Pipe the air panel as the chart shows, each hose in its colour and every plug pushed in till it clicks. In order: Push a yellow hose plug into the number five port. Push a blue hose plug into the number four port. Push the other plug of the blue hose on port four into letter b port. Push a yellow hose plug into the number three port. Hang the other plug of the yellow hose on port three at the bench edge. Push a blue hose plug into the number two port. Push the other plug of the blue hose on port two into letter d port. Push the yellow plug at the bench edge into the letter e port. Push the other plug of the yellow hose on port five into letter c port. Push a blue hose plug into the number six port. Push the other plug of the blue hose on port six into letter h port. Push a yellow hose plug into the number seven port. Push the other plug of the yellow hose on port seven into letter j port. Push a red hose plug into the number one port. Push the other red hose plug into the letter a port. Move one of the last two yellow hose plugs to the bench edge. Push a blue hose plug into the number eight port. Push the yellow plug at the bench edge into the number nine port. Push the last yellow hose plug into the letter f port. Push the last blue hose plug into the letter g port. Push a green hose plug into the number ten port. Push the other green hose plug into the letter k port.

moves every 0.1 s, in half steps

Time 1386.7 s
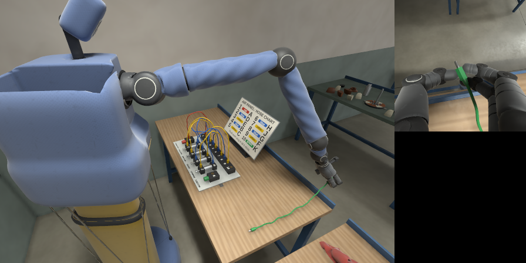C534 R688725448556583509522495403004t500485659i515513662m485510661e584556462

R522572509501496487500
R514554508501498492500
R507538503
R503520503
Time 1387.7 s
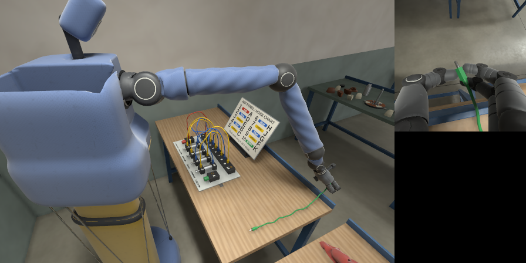C534 R692736450560580510523495403004t500485659i515513662m485510661e586570456

Rt500499500i500501500m500501500
Rt500498500i500502500m500502500
Rt500496500i500503499m500504500
Rt500496500i500504500m500505500
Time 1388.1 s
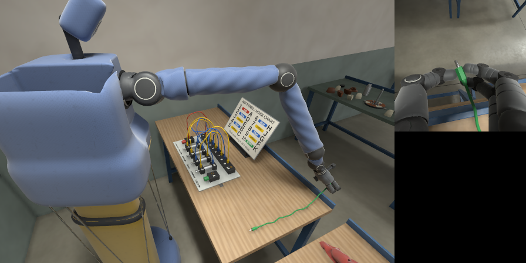C534 R692736450560580510523495403009t500483659i515516662m485512661e586570456

Rt500491500i500509499m500512500
Rt500491500i500510499m500513500
Ri500507499
Rt500498499
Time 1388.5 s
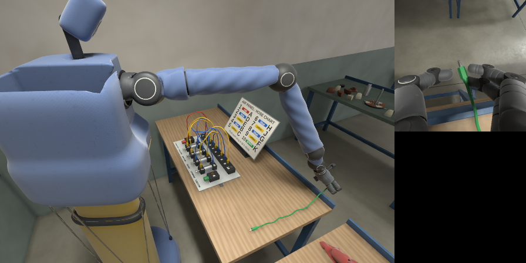C534 R692736450560580510523495403027t500474659i515524661m485523661e586570456

hold
hold
Rm500500499
hold
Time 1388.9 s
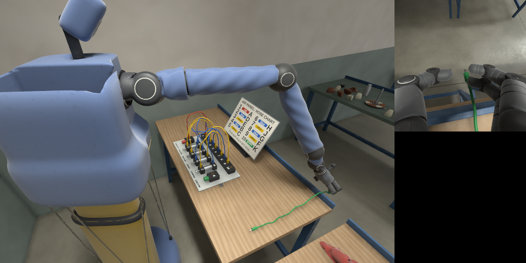C534 R692736450560580510523495403031t500473658i515526661m485526660e586570456

hold
hold
hold
hold
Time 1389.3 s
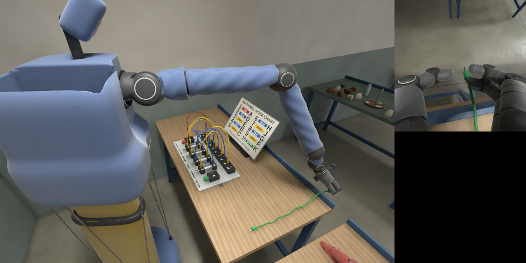C534 R692736450560580510523495403030t500473658i515526661m485526660e586570456

hold
R498490495
R498480488
R497468481
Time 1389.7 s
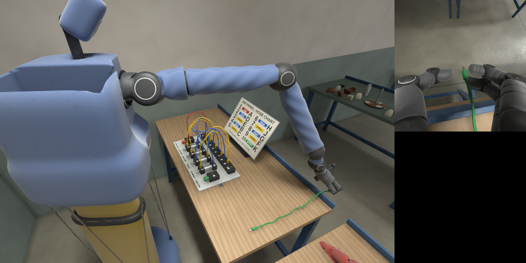C534 R692735449560580510523495403030t500473658i515526661m485526660e585569457

R493458475
R488456471
R483462467
R483474472e500502506
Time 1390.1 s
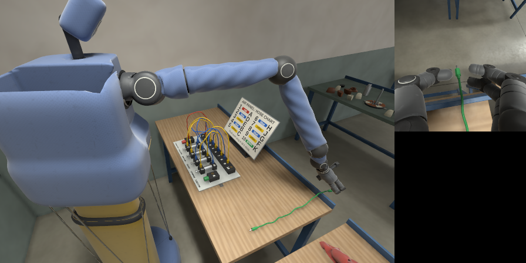C534 R690727443560580510523495403030t500473658i515526661m485526660e585563459

R490482477
R493492486
R496494494
hold
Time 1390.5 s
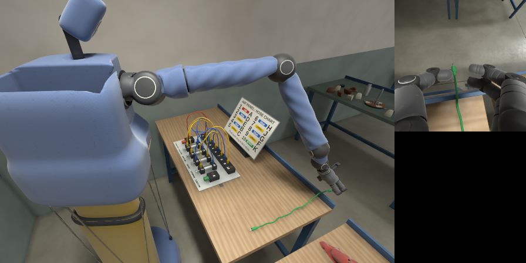C534 R689725440559580510523495403030t500473658i515526661m485526660e584562461

hold
hold
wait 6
R509504510
R522514520497500501500
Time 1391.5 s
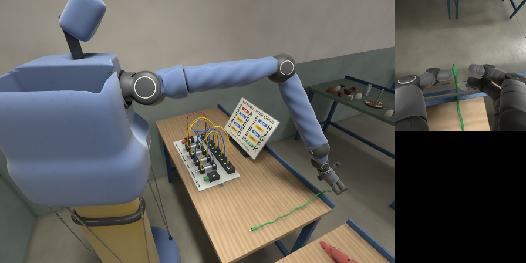C534 R690726442559580510523495403030t500473658i515526661m485526660e585562461

R530532527494498509500
R531546530492496514500
R518548520495496511500
R500538506498498506500
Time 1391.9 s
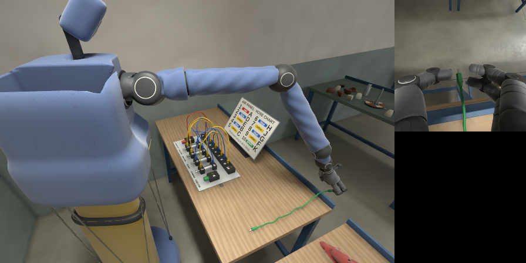C534 R696736447553585508525493404030t500473658i515526661m485526660e586571457

R492520499
hold
hold
hold
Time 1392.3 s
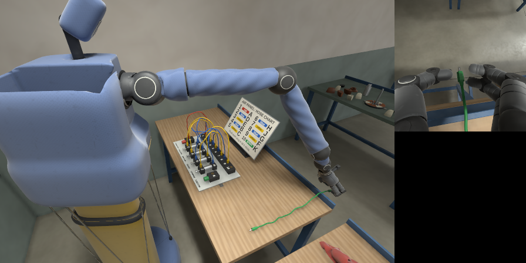C534 R695738447553585507526492404030t500473658i515526661m485526660e586573456

hold
hold
hold
hold
R493506497
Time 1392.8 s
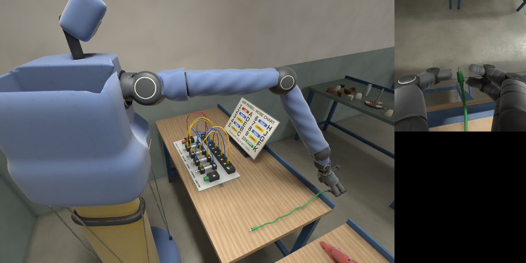C534 R695738447553585507526493404030t500473658i515526661m485526660e586573455

R490516494
R486524492500498500500
R488522493499496502500
R490518494
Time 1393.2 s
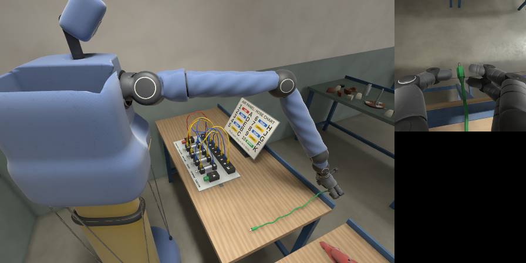C534 R693743445552585508527492404030t500473658i515526661m485526660e586577454

R493510497
R493504497
hold
hold
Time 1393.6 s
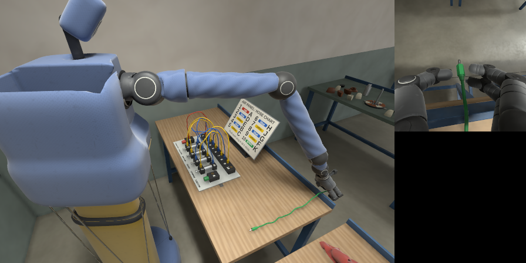C534 R692744445552585508527492404030t500473658i515526661m485526660e586578453

hold
Rt500505500i500494499m500495500
hold
hold
Rt500503500i500495500m500495500
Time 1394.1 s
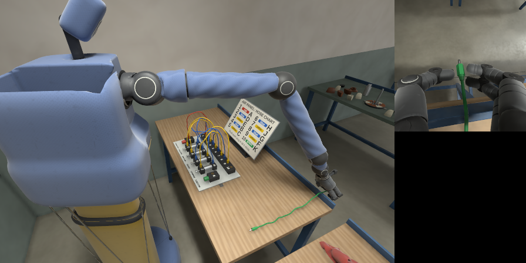C534 R692745445552585508527492404021t500478658i515521660m485521660e586578453

Ri500495500m500495500
Rt500503500i500495500m500495500
Rt500503500i500495500m500495500
Rt500504500i500496500m500495500
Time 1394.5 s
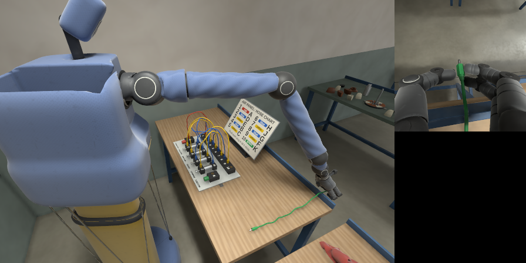C534 R692745445552585508527492404012t500481659i515515660m485516660e586578453

Rt500504500i500497500
Rt500504500
Rt500506496i500494497m500495497
Rt500513491i500487493m500490494
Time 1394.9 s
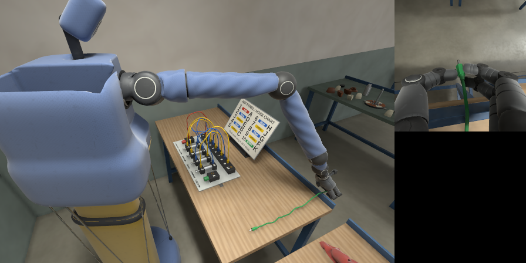C534 R692745445552585508527492404007t500484659i515514661m485512660e586578453

Rt500514490i500485491m500488493
Rt500511493i500486492m500494497
Rt500511494i500486493m500497500
Rt500509495i500488495m500501502
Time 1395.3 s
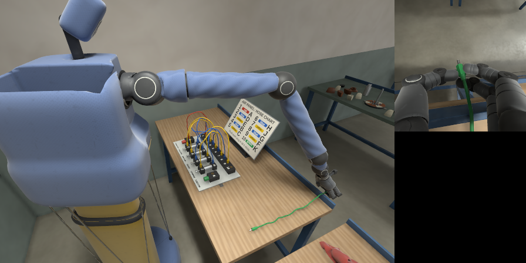C534 R692745445552585508527492404000t500486658i515514661m485502654e586578453

Rt500506498i500491497m500504504
Rt500503498i500492497m500505503
Rt500502499i500493498m500505503
Rt500502499
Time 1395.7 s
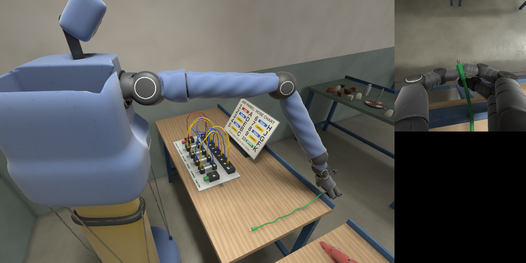C534 R692745445552585508527492404002t500486658i515514661m485506658e586578453

Rt500502499i500495498
Rm500501501
Rt500502499
Rm500501501
Ri500496498
Rt500501499m500501500
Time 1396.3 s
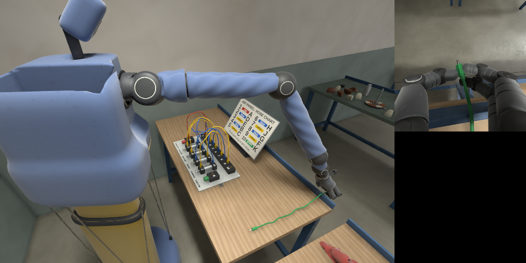C534 R692745445552585508527492404004t500485659i515513662m485509660e586578453

hold
R497488501
R499472502
R501448503501502503500
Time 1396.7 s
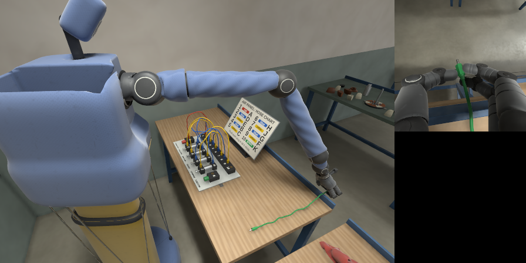C534 R692742445552585508527493404005t500484659i515513661m485509660e586576454

R499426502500502506500
R491408501501504509500i500497499
R480394502501504513500
R466386499500506515500
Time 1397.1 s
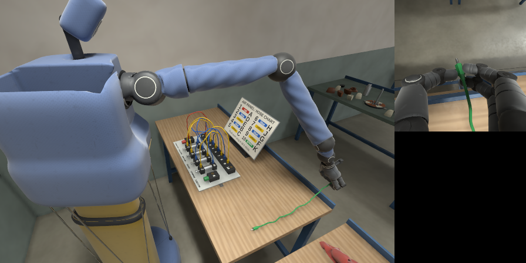C534 R690723446546589507525495403005t500484659i515513661m485509660e584561462

R452388500499506519500
R439396501498508521500
R429404505498508521500
R421412509500508522500
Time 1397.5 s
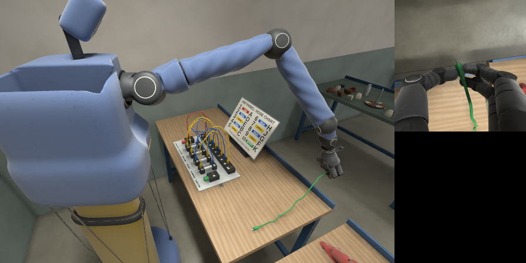C534 R677702446535594504520497402005t500484659i515513661m485509660e579540472

R414420510499508523500
R408430514498508525500
R402438518496510526500
R400446522496510526500
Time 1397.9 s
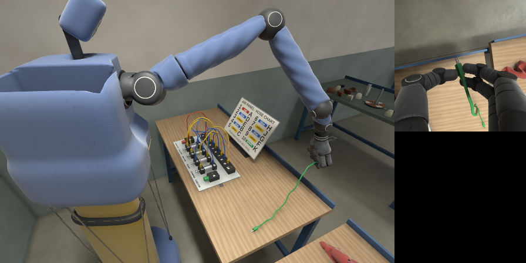C534 R660690449522597501515498401005t500484659i515513661m485509660e571523479

R397452525496510526500
R395458524498510527500
R394462526496510526500e476468522
R393468523495510528500e477474525
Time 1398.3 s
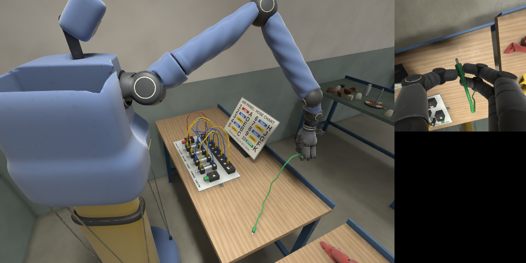C534 R639681455506600498508497400005t500484659i515513661m485509660e563510485

R391474524495510528500
R388482521495512528500
R386488516493510527500
R387498512493510527500
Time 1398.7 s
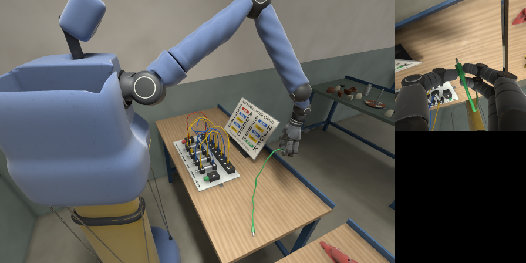C534 R613678459486599493501493400005t500484659i515513661m485509660e557503490

R389512513494510526500e501510513
R392526516492510525500
R395540524492510525500
R402548533492510525500
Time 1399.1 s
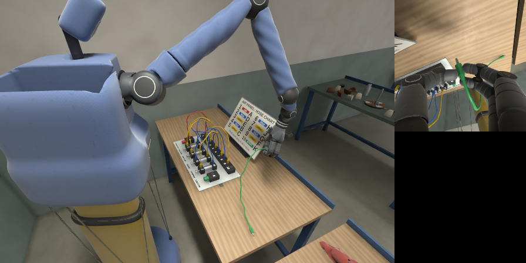C534 R591684464469595490495488401005t500484659i515513661m485510660e556504494

R408554540493508523500
R411554548494508521500
R412556551492508520500e532558507
R417558555492508519500e532562507
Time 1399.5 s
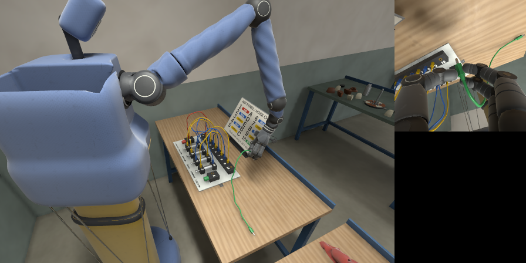C534 R572696474455588487492481402005t500484659i515513661m485510660e560512495

R419562556493506517500e533568503
R423566557494506515500e536574497
R426568554494506515500e538580496
R435568547495506513500e537582494
